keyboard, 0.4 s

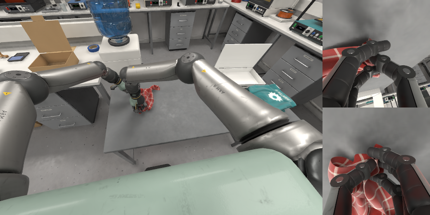R -148 629 424, 0 100 5, -99 1 -17, 0, tips 0 -9 144, 23 -5 143, 0 9 146, -23 -10 141. L -221 600 587, 37 87 34, -22 -27 94, 0, tips 0 -3 141, 23 12 140, 0 -15 148, -23 7 141. Base. Head -10 55. Camera 1427, 0 82 57, 100 0 0

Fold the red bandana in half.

R> d1 r27 s2 i1 L> r18 k1
